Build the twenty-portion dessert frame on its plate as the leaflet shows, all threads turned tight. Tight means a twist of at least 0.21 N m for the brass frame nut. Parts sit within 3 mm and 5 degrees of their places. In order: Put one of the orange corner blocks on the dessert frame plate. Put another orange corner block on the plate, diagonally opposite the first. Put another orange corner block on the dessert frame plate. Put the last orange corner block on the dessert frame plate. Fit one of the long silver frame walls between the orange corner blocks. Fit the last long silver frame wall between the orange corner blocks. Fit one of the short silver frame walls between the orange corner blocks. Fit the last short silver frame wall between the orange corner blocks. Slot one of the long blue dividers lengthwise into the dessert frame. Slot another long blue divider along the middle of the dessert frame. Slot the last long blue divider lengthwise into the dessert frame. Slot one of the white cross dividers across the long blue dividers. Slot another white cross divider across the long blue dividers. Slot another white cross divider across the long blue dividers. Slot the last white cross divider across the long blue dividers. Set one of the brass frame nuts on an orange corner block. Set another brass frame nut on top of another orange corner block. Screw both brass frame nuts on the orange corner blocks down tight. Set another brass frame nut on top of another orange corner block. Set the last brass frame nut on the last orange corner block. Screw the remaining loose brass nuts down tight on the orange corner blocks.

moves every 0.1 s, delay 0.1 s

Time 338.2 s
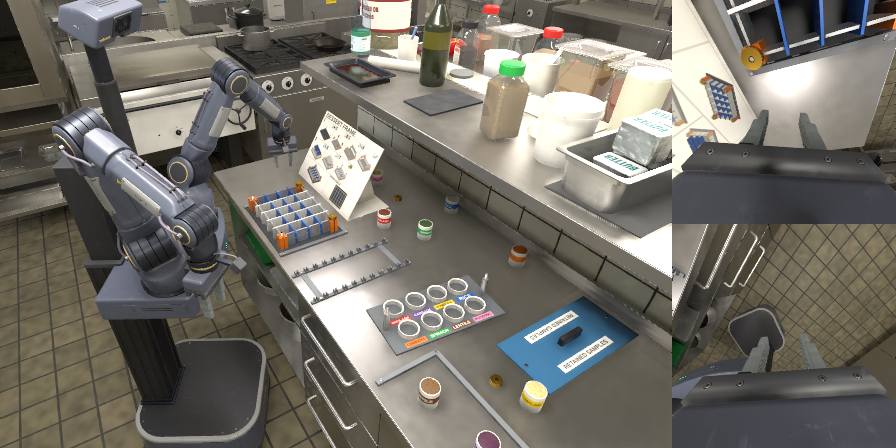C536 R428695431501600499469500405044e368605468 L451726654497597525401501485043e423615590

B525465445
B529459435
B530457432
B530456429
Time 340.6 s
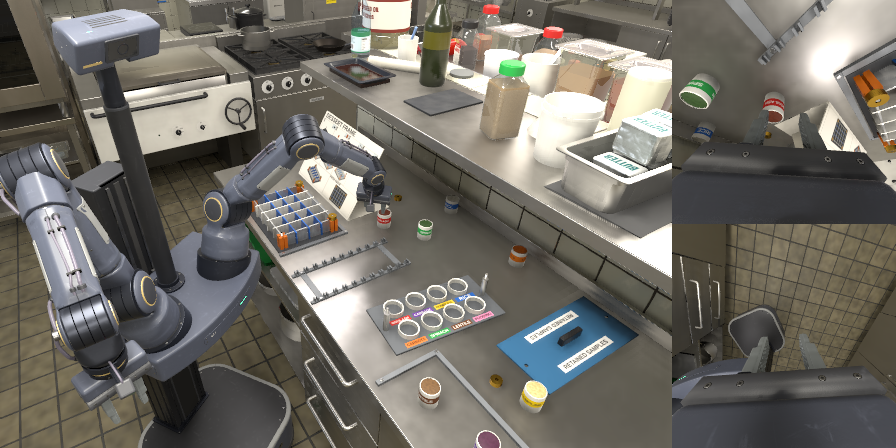C536 R403696372500600500433500425044e363605431 L537728584512589545403500526043e481631516

L540503532512500496500
L538504534512500496500
L532505536511500497500
L525506538509500497500e520534512
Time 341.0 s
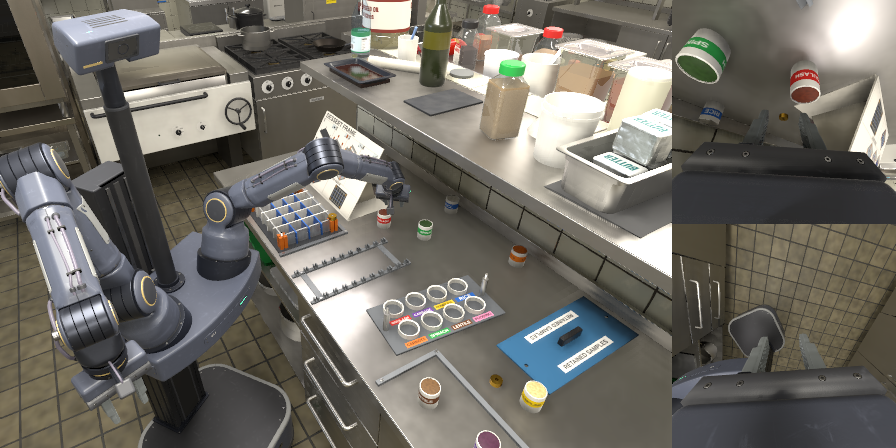C536 R403696372500600500433500425044e362605431 L554731598515579559403500525043e492647519

L517506540507500497500e516530516
L512507541507501497500
L507508541506501498500
L504508541505500498500
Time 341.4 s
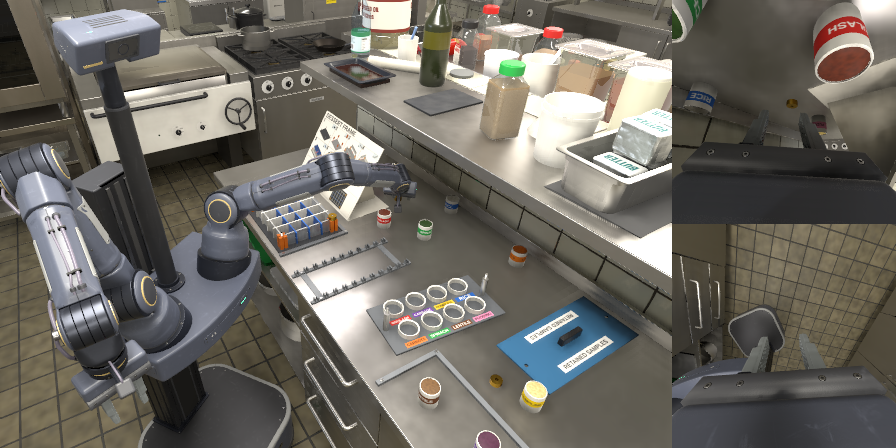C536 R403696372500600500433500425044e362605431 L560735616518573566403500526043e498659527

L502508542505500498500
L501508540505500498500
L501507536504500499500
L501506529503501499500
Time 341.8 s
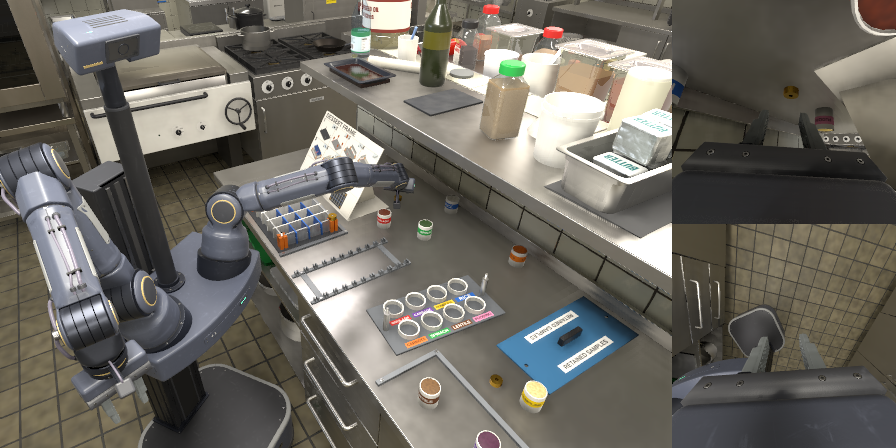C536 R403696372500600500433500425044e362605431 L561739633519568571403500525043e501668539

L500504522503501499500
L500502514
hold
L499499501
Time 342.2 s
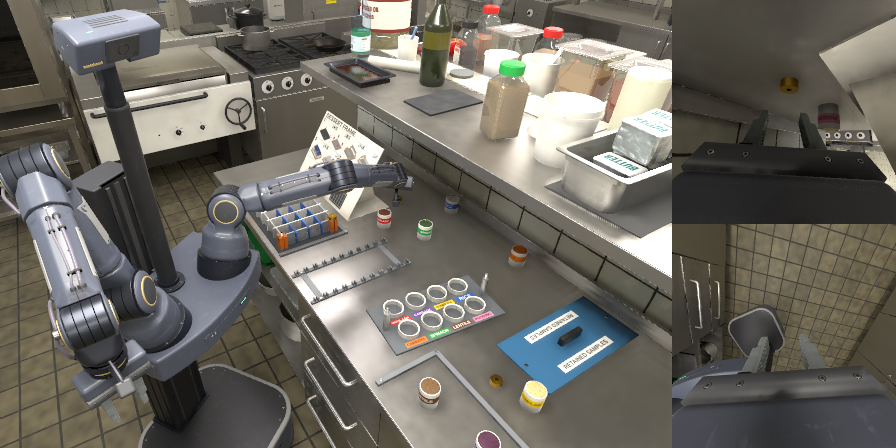C536 R403696372500600500433500425044e362605431 L562740640520566573403500526043e501672544

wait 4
L499498500
hold
L499498500
L499498499
hold
hold
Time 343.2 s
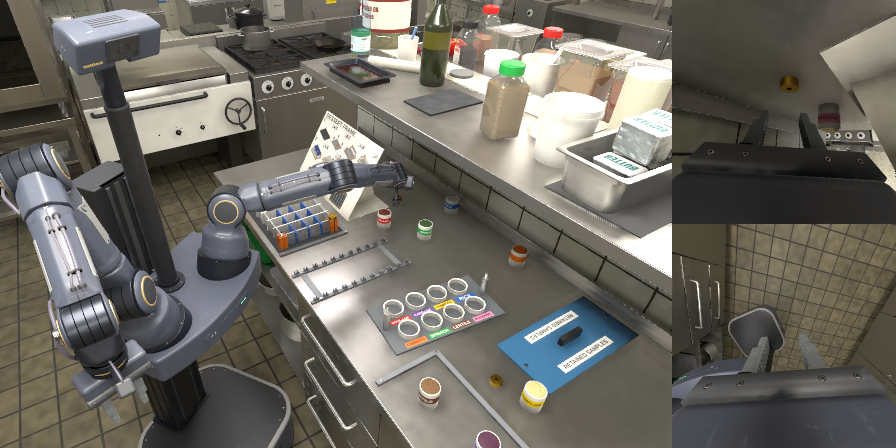C536 R403696372500600500433500425044e362605431 L562740640520566573403500526043e501672544

L498504503
L498510505
L497516506
L498517505
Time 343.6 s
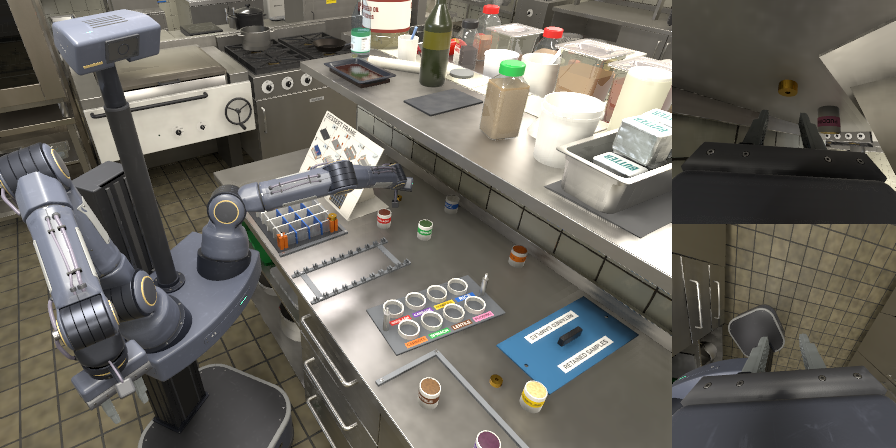C536 R403696372500600500433500425044e362605431 L561744642520566573403500526043e501675546

L498517503
L499516501
L499513499e502514499
L499509500
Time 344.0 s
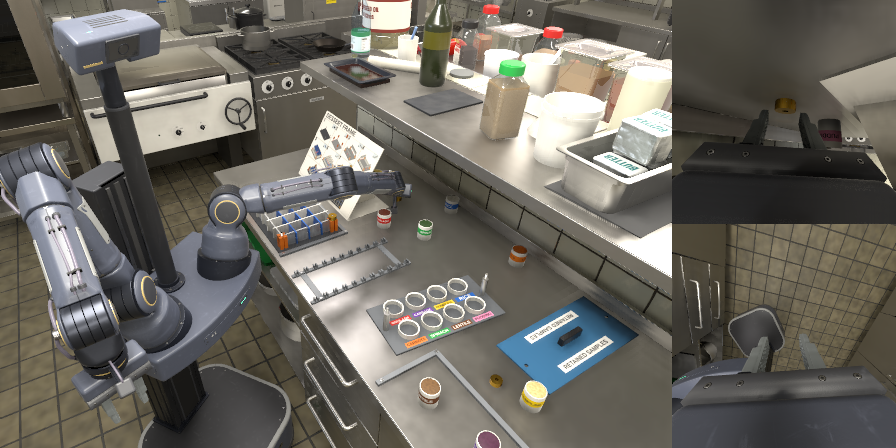C536 R403696372500600500433500425044e362605431 L561752642520566573403500526043e501681547

L499504499
hold
hold
L499499500500500500477
hold
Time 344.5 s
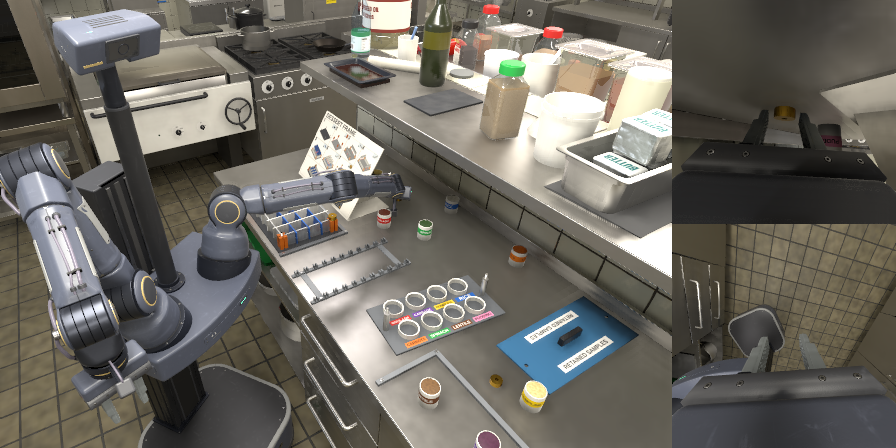C536 R403696372500600500433500425044e362605431 L561753642520566573403500526043e501682547

hold
hold
hold
hold
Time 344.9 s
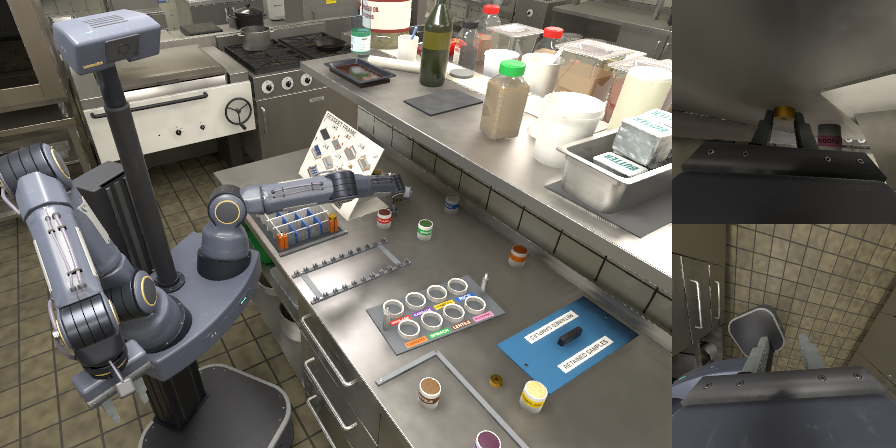C536 R403696372500600500433500425044e362605431 L561753642520566573403500526029e501682547

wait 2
L499489498
L499479495
L500468489
L499464482501499500500
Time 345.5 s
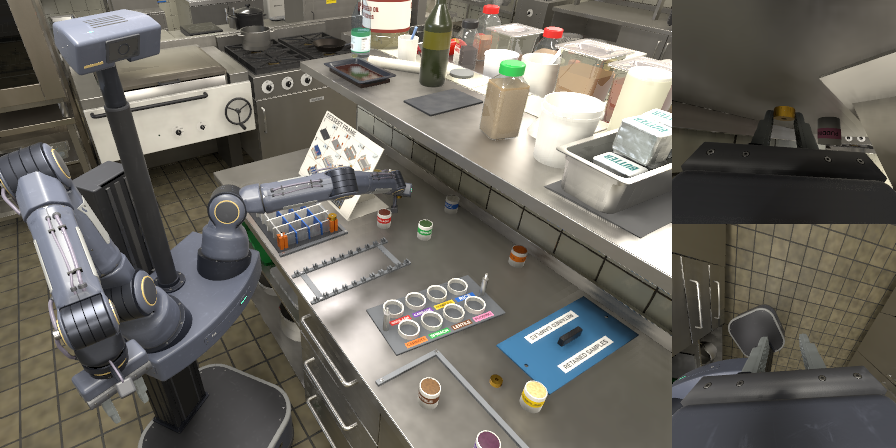C536 R403696372500600500433500425044e362605431 L561746640520566572404500526029e501676544

L498469468
L498478456500498500500
L498482449500498500500e498483454
L496485449500497500500e496488453
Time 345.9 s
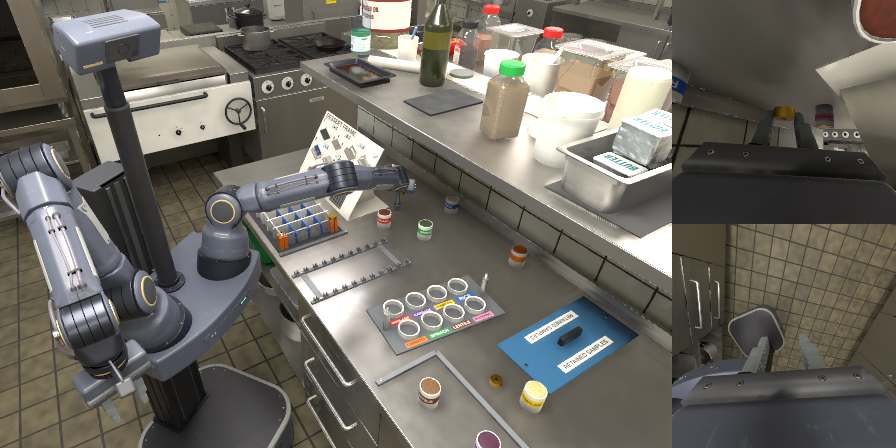C536 R403696372500600500433500425044e362605431 L561735623519566573403500524029e500665528

L492487449500497500500e493488454
L486489449500497500500e489487454
L477492453500496500500e486488454
L469495457500495500500e484490456
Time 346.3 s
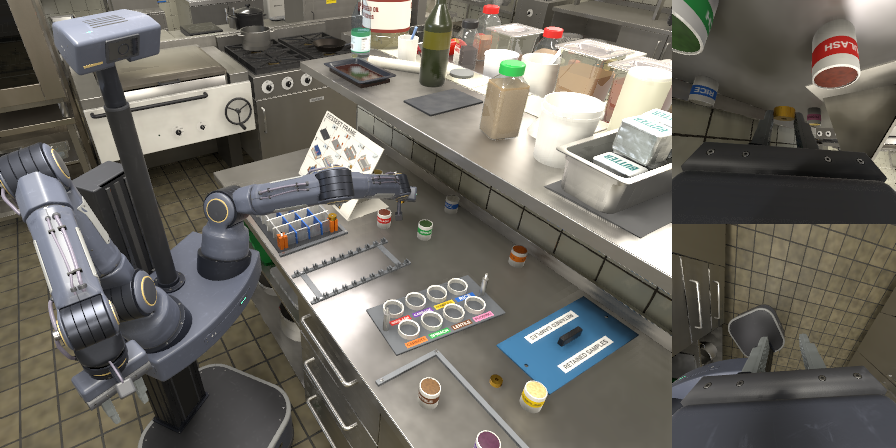C536 R403696372500600500433500425044e362605431 L555730601515566574402501520029e496659507

L462498463500494500500e482491459
L456501467500494501500e480492461
L453503472500494501500e480494465
L455506475500494500500
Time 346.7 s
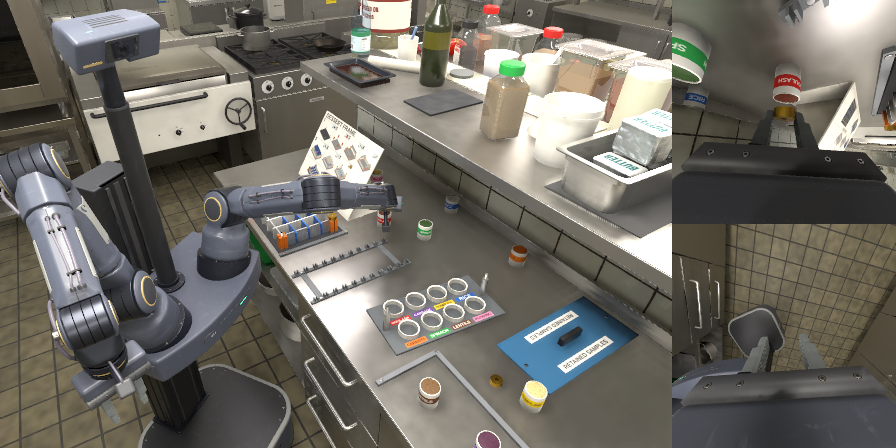C536 R403696372500600500433500425044e363605431 L537731586509566575401500512029e487655490

L462511479500494500500
L471517484500496500500
L480524490500497501500
L487529494
